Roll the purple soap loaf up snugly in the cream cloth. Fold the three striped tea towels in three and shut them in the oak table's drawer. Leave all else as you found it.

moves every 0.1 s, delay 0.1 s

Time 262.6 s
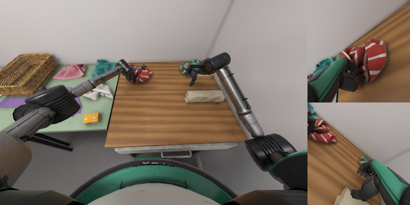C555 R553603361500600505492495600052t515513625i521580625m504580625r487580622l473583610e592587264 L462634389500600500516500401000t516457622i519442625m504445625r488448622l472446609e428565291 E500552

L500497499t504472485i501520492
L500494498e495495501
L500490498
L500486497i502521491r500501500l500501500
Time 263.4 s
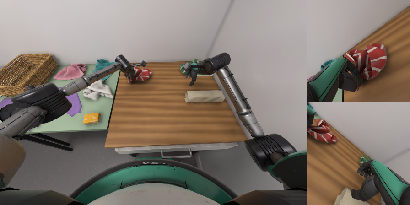C555 R553604361499600505492495600052t515513625i521580625m504580625r487580622l473583610e592587264 L462625387500600501515501401000t515457622i516443625m504446625r488450621l472448609e423562291 E500552

L502470491502501500500
L502474492502501500500
L502479493
L501486496501501500500
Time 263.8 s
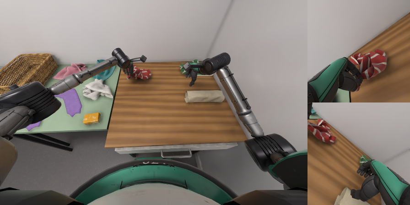C555 R553604361499600505492495600052t515513625i521580625m504580625r487580622l473583610e592587264 L463614384499600505513505401000t515457622i516442625m504446625r488450621l472448609e416560289 E500552

L501493498
hold
hold
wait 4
R500498500500501503500 L502493499e498495501
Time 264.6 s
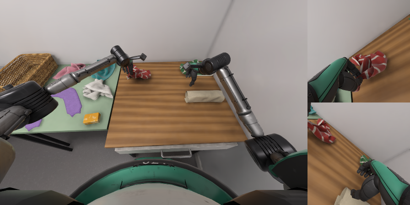C555 R553604361500600505492495600052t515513625i521580625m504580625r487580622l473583610e592587264 L463611383499600505512505401000t515457622i516442625m504445625r488450621l472448609e415559288 E500552

R499495501499501507500 L504484498501501500500e496492501
R499493502499502512500 L506474496503502500500e494491501
R499491503499503515500 L507468495503502500500
R499491503499503516500 L508465494503502500500
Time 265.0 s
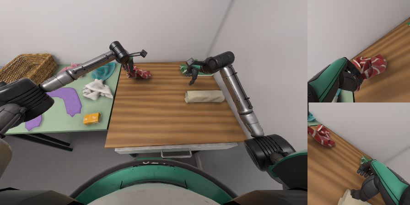C555 R552602362488599504495495600052t515513625i521580625m504580625r487580622l473583610e592587264 L465604382500600508511508401000t515457622i516442625m504445625r488450621l472448609e413556289 E500552

R499490504499503517500 L508464494503502501500
R499491504499503517500 L508464494503502501500
R499491503499503517500 L508464495503502500500
R498491503499503517500 L508464495503502500500
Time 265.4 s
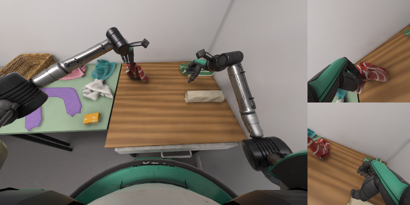C555 R551598363465594503500497600052t515513625i521580625m504580625r487580622l473583610e590589263 L469589380499599512508512401000t515457622i516442625m504445625r488450621l472448609e411552289 E500552

R498492503499503516500 L508465494503502500500e498486503
R498492503499503516500 L509465494503502500500
R498492503500503516500 L509465494504501500500
R499493503501503517500 L509465494504501500500
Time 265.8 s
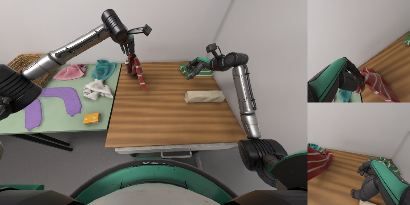C555 R549594365444583503505499600052t515513625i521580625m504580625r487580622l473583610e588590263 L472575378499599517505517402000t515457622i516442625m504445625r488450621l472448609e411548290 E500552

R499493502502503517500 L510465493504501500500
R498493502502503517500 L510465494504501500500
R497493502502503516500 L511466494504501500500
R497494502502503516500 L511466494504501501500e504485505
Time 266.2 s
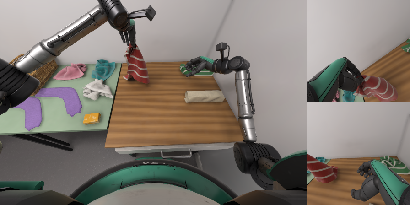C555 R548591366426567508509499600052t515513625i521580625m504580625r487580622l473583610e584593260 L476560376499597523504523403000t515457622i516442625m504445625r488450621l472448609e411544292 E500552

R498494502502503516500 L510466493504501501500
R498494502502504517500 L510466493504501500500
R497493502503504517500 L510466494504501500500
R497494502503503517500 L510466494504501500500
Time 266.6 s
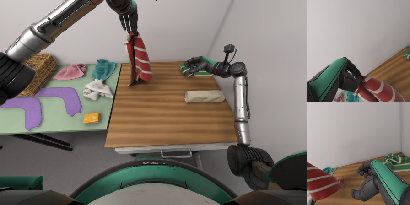C555 R546587367413548513515499599052t515513625i521580625m504580625r487580622l473583610e579596258 L481546374499596528503528404000t515457622i516442625m504445625r488450621l472448609e413538294 E500552

R497494503502503516500e491504495 L510467494504501500500
R497496502501502513500e497503495 L509473495503501500500m501509496
R498496501501502509500e500502495 L506479496503500500500
R499498500501501505500e500501497 L503489498
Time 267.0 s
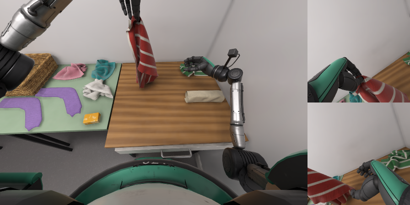C555 R544585368406529517518500598052t515513625i521580625m504580625r487580622l473583610e575598256 L484534372499594533501533406000t515457622i516442625m504445625r488450621l472448609e417533296 E500552

hold
R500500500
hold
hold
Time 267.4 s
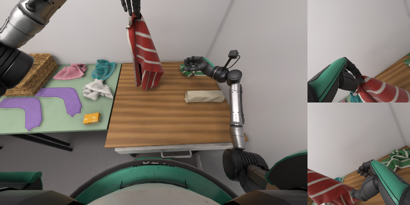C555 R544584368405526518519500598052t515513625i521580625m504580625r487580622l473583610e576598255 L485532372499594534502534406000t515457622i516442625m505445625r488450621l472448609e417531296 E500552

B495500500
B482500500
B465500500
B453500500
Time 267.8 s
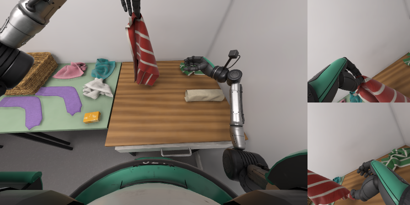C556 R544585367405526518519501598052t515513625i521580625m504580625r487580622l473583610e576598254 L485533372499594533502533406000t515457622i516442625m505445625r488450621l472448609e417531295 E500552

B450500501
B456500501
B471500500
hold
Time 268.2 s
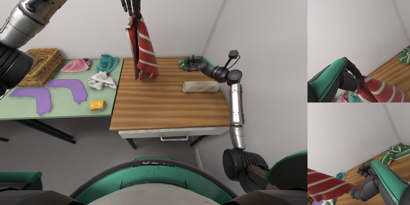C555 R544583369405526518519499598052t515513625i521580625m504580625r487580622l473583610e575598260 L485531372499594535502535406000t515457622i516442625m505445625r488450621l472448609e417532300 E500551

hold
hold
hold
hold
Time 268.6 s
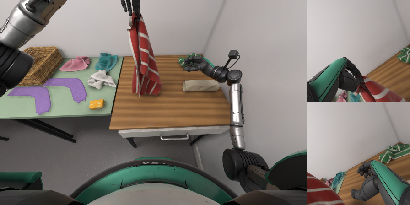C556 R544585368405526518519501598052t515513625i521580625m504580625r487580622l473583610e576598253 L485533372499594534502534406000t515457622i516442625m505445625r488450621l472448609e417531294 E500552

hold
hold
hold
hold
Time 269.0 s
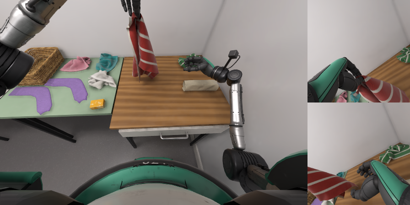C555 R544584368405526518519500598052t515513625i521580625m504580625r487580622l473583610e576598256 L485532372499594535502535406000t515457622i516442625m505445625r488450621l472448609e417532297 E500552

hold
hold
hold
hold
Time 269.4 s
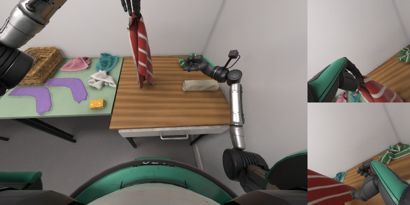C555 R544584368405526518519500598052t515513625i521580625m504580625r487580622l473583610e576598255 L485532372499594534502534406000t515457622i516442625m505445625r488450621l472448609e417532296 E500552

hold
hold
hold
hold
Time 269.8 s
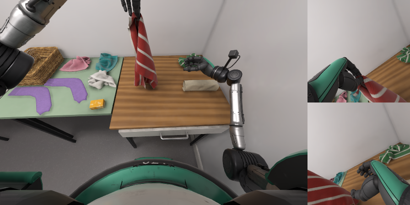C555 R544584368405526518519500598052t515513625i521580625m504580625r487580622l473583610e576598255 L485532372499594534502534406000t515457622i516442625m505445625r488450621l472448609e417532296 E500552

hold
hold
hold
hold
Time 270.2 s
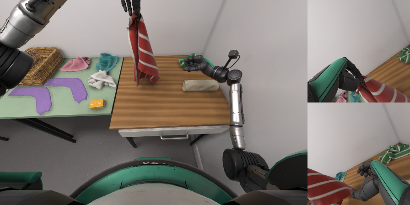C555 R544584368405526518519500598052t515513625i521580625m504580625r487580622l473583610e576598255 L485532372499594534502534406000t515457622i516442625m505445625r488450621l472448609e417531296 E500552

hold
hold
hold
hold
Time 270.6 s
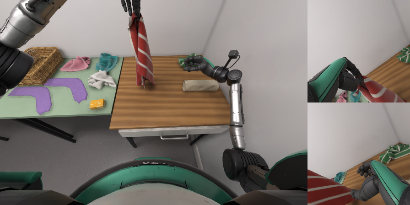C555 R544584368405526518519500598052t515513625i521580625m504580625r487580622l473583610e576598255 L485532372499594534502534406000t515457622i516442625m505445625r488450621l472448609e417531296 E500552

hold
hold
hold
hold
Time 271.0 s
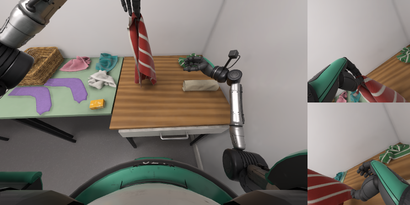C555 R544584368405526518519500598052t515513625i521580625m504580625r487580622l473583610e576598255 L485532372499594534502534406000t515457622i516442625m505445625r488450621l472448609e417532296 E500552

hold
hold
hold
hold
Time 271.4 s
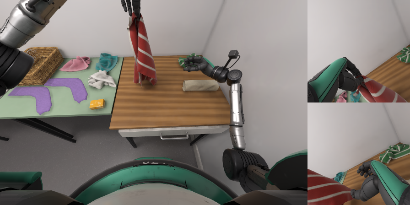C555 R544584368405526518519500598052t515513625i521580625m504580625r487580622l473583610e576598255 L485532372499594534502534406000t515457622i516442625m505445625r488450621l472448609e417531296 E500552

hold
hold
hold
hold
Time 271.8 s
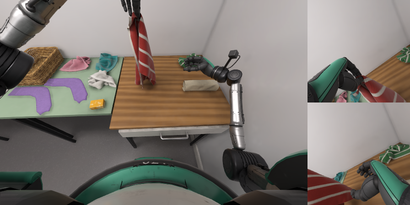C555 R544584368405526518519500598052t515513625i521580625m504580625r487580622l473583610e576598255 L485532372499594534502534406000t515457622i516442625m505445625r488450621l472448609e417531296 E500552

hold
hold
hold
hold
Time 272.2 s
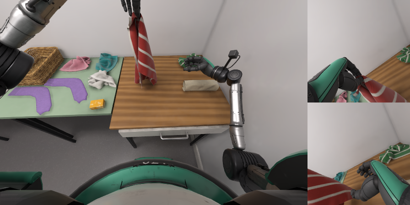C555 R544584368405526518519500598052t515513625i521580625m504580625r487580622l473583610e576598255 L485532372499594534502534406000t515457622i516442625m505445625r488450621l472448609e417531296 E500552

hold
hold
hold
hold
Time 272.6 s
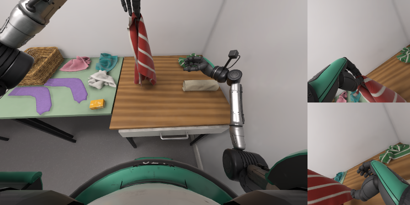C555 R544584368405526518519500598052t515513625i521580625m504580625r487580622l473583610e576598255 L485532372499594534502534406000t515457622i516442625m505445625r488450621l472448609e417531296 E500552

hold
hold
hold
hold
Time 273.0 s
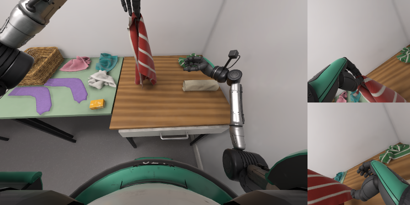C555 R544584368405526518519500598052t515513625i521580625m504580625r487580622l473583610e576598255 L485532372499594534502534406000t515457622i516442625m505445625r488450621l472448609e417532296 E500552

hold
hold
hold
hold
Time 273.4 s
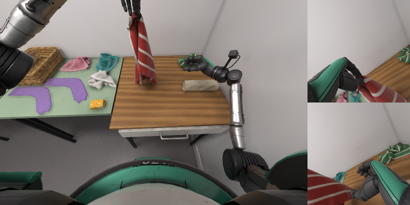C555 R544584368405526518519500598052t515513625i521580625m504580625r487580622l473583610e576598255 L485532372499594534502534406000t515457622i516442625m505445625r488450621l472448609e417531296 E500552

hold
hold
hold
hold
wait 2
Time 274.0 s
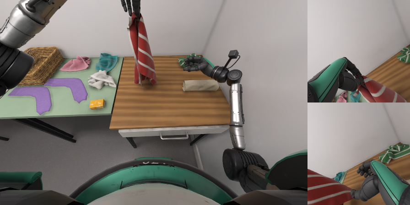C555 R544584368405526518519500598052t515513625i521580625m504580625r487580622l473583610e576598255 L485532372499594534502534406000t515457622i516442625m505445625r488450621l472448609e417531296 E500552

hold
hold
hold
hold
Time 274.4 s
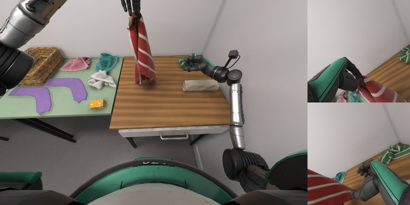C555 R544584368405526518519500598052t515513625i521580625m504580625r487580622l473583610e576598255 L485532372499594534502534406000t515457622i516442625m505445625r488450621l472448609e417531296 E500552

hold
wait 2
R499500498499500503500t500503500i500497500m500497500r500496500l500498500 L501499500500499500500
R499500496499499506500t500505500i500495500m500495500r500495500l500493500 L503498500501497500500
R498500494498499509500t500505500i500495500r500495500l500497500e501502494 L504496500501496500500
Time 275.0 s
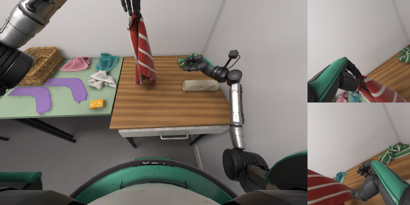C555 R544584368405525518519501598051t515513625i521580625m504580625r487580622l473583610e575598255 L485532372499594534502534406000t515457622i516442625m505445625r488450621l472448609e418531296 E500552

R498500492498499512500t500505500i500495500m500495500r500495500l500497500e505502491 L505496500501495500500
R497500491497499514500t500501500i500499500m500499500l500497500e502503490 L506495500502494500500
R497500491497498514500t500510498i500495499m500498499 L506495500502494501500
R496500491497498514500t500502500i500498500m500498500l500500499e497503492 L505495501502494501500
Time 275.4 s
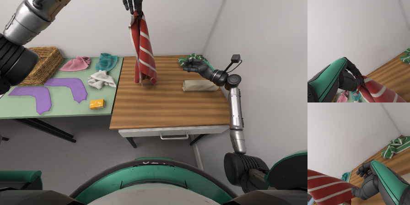C555 R543584365402510516517507598040t515519625i521574625m504574625r488573622l473578610e576599252 L487531372497593536509536407000t515457622i516442625m505445625r488450621l472448609e421530298 E500552

R496499492497498513500t501510498i500495499l500499500e501502491 L505496501501494500500
R496500491497499513500t502519495i500489498m500494499l500499500e500502490 L506496501501494500500
R497499491497499514500t500498500i500501500m500500501e499502490 L506495500502494500500t504472485
R496500491497498514500e500502490 L506495500502494500500
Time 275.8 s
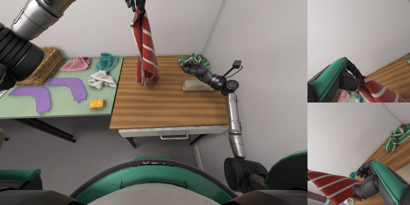C555 R542583361401492514513514598025t516529623i521568624m504571625r488573622l473576609e575600248 L489529373493593537516538409000t515457622i516442625m505445625r488450621l472448609e426528299 E500552

R496500491498498514500m500503501e498502491 L505495500502494500500
R496500491498499514500e498502490 L505495501501494500500
R495500492497499514500e500502490 L506495501501494501500
R492501493497498513500e501501492 L507495501502494501500
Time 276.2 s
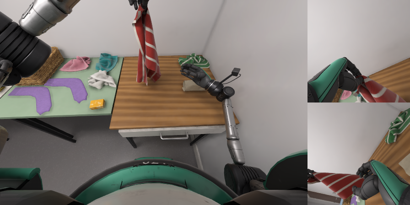C555 R540582358405473513507520598035t515522624i521572625m504572625r488573622l473575609e575601244 L491527373490592539524540411000t515457622i516442625m505445625r488450621l472448609e430526300 E500552

R489501494497498513500e498501494 L507495501502494501500
R487501495497498514500e496501494 L507495501502493500500
R485503495497498514500e496502495 L506495501502493500500
R486502496497499513500e495502495 L507495501502493501500
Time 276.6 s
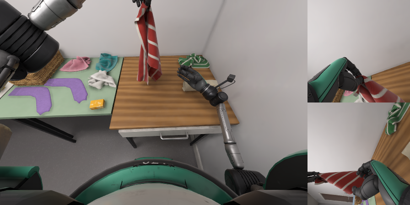C555 R536582355411456512501526597035t515522624i521572625m504572625r488573622l473575609e574602241 L494525374485591539532542415000t515457622i516442625m505445625r488450621l472448609e436524302 E500552

R486501496497499513500e494502495 L507494501501493501500
R486501495497499514500e493502496 L507494501501493501500
R485502495497498514500e492502496 L507494501502492501500
R485502496497498513500e487502497 L507495501502492501500
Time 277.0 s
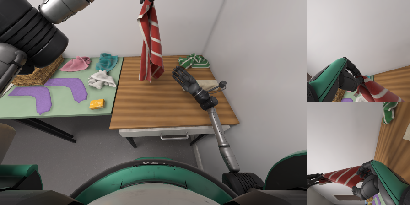C555 R531582353421440513494529595035t515522624i521572625m504572625r488573622l473575609e572602239 L496523375480590539539544419000t515457622i516442625m505445625r488450621l472448609e443521302 E500552

R486501496498499513500e482503496 L507495501502493501500
R488501496498499511500e483503496 L506496500502495500500
R491501497498499508500 L504497500501496500500
R495500498 L502497500
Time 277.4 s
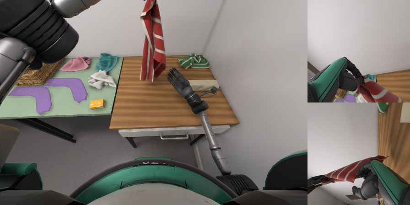C555 R526582351433427514486531594035t515522624i521572625m504572625r488573622l473575609e566603237 L499521375475588540547547425000t515456622i516442625m505445625r488450621l472448609e450518302 E500552

hold
hold
hold
hold
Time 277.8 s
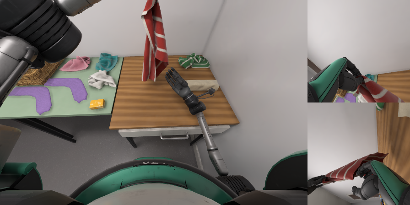C555 R525582351435425515485532594035t515522624i521572625m504572625r488573622l473575609e564603237 L499521375475588539548547426000t515456622i516442625m505445625r488450621l472448609e452518302 E500552

hold
hold
hold
hold
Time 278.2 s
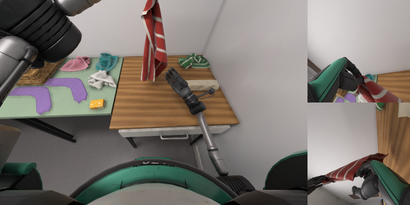C555 R525582351435426515485532594035t515522624i521572625m504572625r488573622l473575609e564603237 L499521375475588539548547426000t515456622i516442625m505445625r488450621l472448609e452518302 E500552

hold
hold
hold
hold
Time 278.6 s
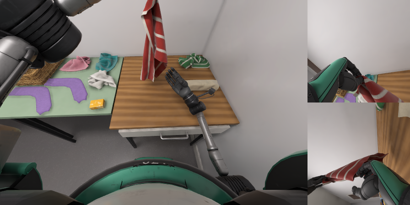C555 R525582351435426515485532594035t515522624i521572625m504572625r488573622l473575609e564603237 L499521375475588539548547426000t515456622i516442625m505445625r488450621l472448609e452518302 E500552

hold
hold
hold
hold
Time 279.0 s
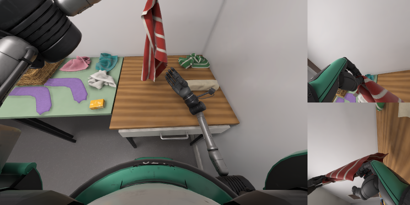C555 R525582351435426515485532594035t515522624i521572625m504572625r488573622l473575609e564603237 L499521375475588539548547426000t515456622i516442625m505445625r488450621l472448609e452518302 E500552

hold
hold
hold
hold
Re513498502
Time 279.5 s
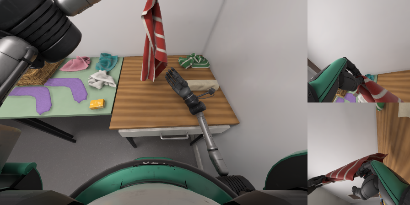C555 R525582351435426515485532594035t515522624i521572625m504572625r488573622l473575609e564603237 L499521375475588539548547426000t515457622i516442625m505445625r488450621l472448609e452518302 E500552

Re525496504
Re530495505
Re527494506
R500500500e526493507
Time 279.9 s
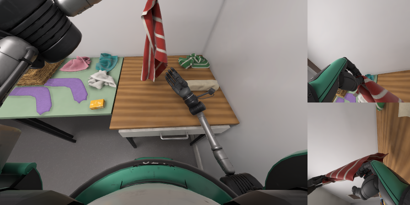C555 R525582351435426515485532594035t515522624i521572625m504572625r488573622l473575609e572602238 L499521375475588539548547426000t515457622i516442625m505445625r488450621l472448609e452518302 E500552

R499500500t500502500i500498500m500497500r500497500l500498500e522493507
R496501501500502501500t500504500i500499500m500499500l500497500e505499503
R492500502500504503500t501516497i500493499m500496499e486504499
R487500504500507504500t500500501i500501500m500499500e468508495
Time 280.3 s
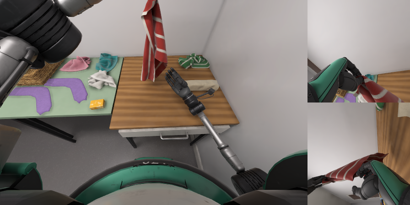C555 R524583351435425515486532594033t515523624i521571625m504571625r488571622l473573609e579600240 L499521375475588539548547426000t515457622i516442625m505445625r488450621l472448609e451518302 E500552

R483500505501509504500t501511497i500494499m500495499e457509494
R481501505501511505500t499493502i500501501m500500501e450507494
R482500506500511505500e454504496
R484496506500508504500e468500500
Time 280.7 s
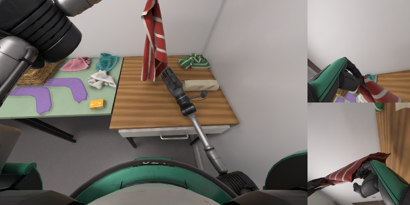C555 R518583353442421522495530595020t516532623i521567625m504567625r488570622l473572609e564603238 L499521375475588539548547426000t515457622i516442625m505445625r488450621l472448609e452518302 E500552

R485492506500506503500m500501500e482499504
R486488506501505503500t500499500e488499505
R487489506500504502500e489499505
R489491505500503502500e490499504
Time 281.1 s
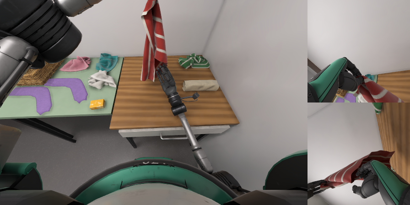C555 R512580356449418527503529596029t515525625i521569625m504569626r488570622l473572609e554603239 L499521375475588539548547426000t515457622i516442625m505445625r488450621l472448609e452518302 E500552

R492493504500503501500e493499503
R495497502
hold
hold
